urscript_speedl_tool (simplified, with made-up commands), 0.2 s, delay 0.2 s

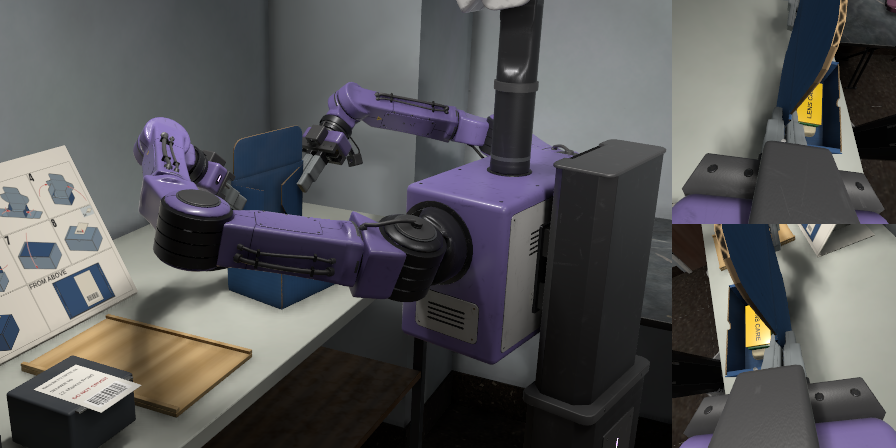R -65 468 1607, -47 64 -60, -78 2 63, 6. L -180 465 1467, 49 64 58, 77 -2 -64, 7. Base. Camera 1475, 0 33 95, 100 -1 0

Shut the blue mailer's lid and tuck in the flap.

right: speedl(in_tool([0.000, 0.000, 0.000, 0.00, 0.00, 0.00]), a=5)
right: rq_move(255)
left: speedl(in_tool([-0.001, -0.001, -0.001, 0.01, 0.00, -0.01]), a=5)
left: rq_move(80)
set_base([0.000, 0.000, 0.00])
